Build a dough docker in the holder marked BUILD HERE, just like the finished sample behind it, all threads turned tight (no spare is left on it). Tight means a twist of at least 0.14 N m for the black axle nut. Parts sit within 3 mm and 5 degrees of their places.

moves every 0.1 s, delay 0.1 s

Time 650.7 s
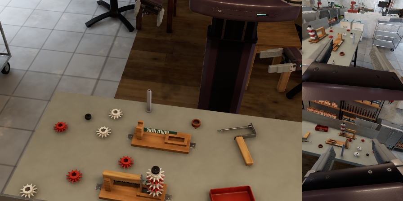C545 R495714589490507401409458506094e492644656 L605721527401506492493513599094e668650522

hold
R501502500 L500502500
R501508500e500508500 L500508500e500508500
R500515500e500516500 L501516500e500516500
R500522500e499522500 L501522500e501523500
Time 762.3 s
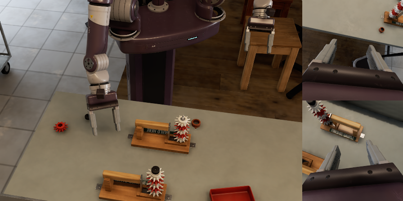C545 R460738456510581442404492473066e463635527 L604725548490572431401500514076e579622595

R470511517506518500500
R473511520507518500500
R475511522507518499500
R477511522507518499500
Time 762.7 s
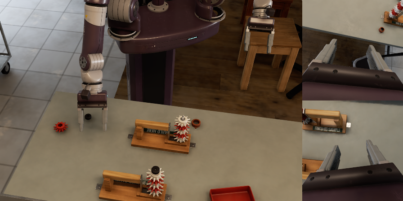C545 R448743463497586449400495498066e461636529 L604725548490572431401500514076e579622595

R478511524507518498500
R481511525507518497500
R484511526507518497500
R486511528508517497500
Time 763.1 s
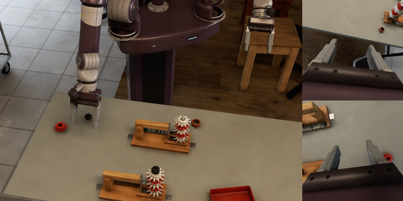C545 R440748474489591460403498524066e458636529 L604725548490572431401500514076e579622595

R488511528508517496500
R491511529507518495500
R493511528507517495500
R495510528507517494500
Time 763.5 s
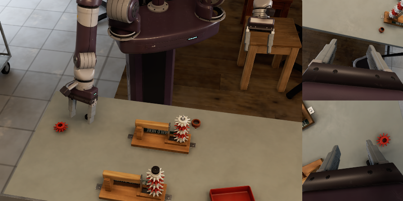C545 R436753486487595473412502548066e455636528 L604725548490572431401500514076e579622595

R497509527507517494500
R499511527506517494500
R500513527506517494500
R501519528507517494500
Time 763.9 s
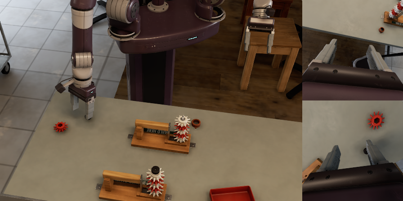C545 R435758497491598484427504568066e450636525 L604725548490572431401500514076e579622595

R502526528507517495500
R503531527507517495500
R504532526506517495500
R503531522505514496500
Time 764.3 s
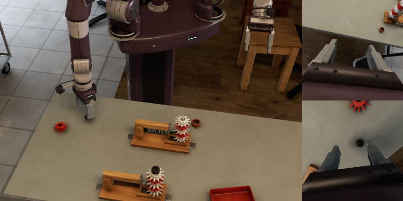C545 R436771508497600496447502585066e444646521 L604725548490572431401500514076e579622595

R502527517504510497500
R502519510502506498500
R501512504
hold
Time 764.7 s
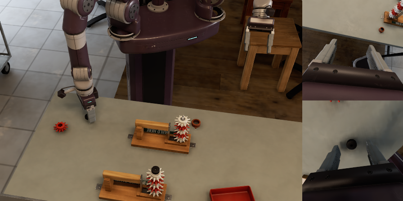C545 R436780513500600499456501590066e441654520 L604725548490572431401500514076e579622595

hold
hold
hold
R500500500
hold
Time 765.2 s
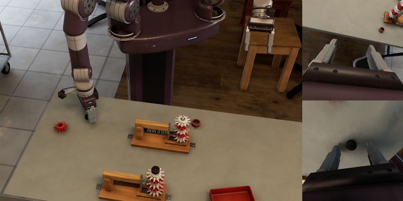C545 R436780513500600499456501590066e441655521 L604725548490572431401500514076e579622595

hold
R499499499500501500500
R498501498
R498504498
